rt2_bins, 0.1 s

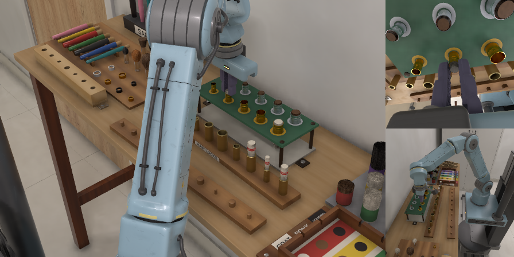R 490 299 107, 0 0 -100, -1 -100 0, 11. Base. Camera -193 -477 765, 48 64 -60, 78 -63 -5

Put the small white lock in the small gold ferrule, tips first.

0 128 128 128 128 128 128 162 128 128 128
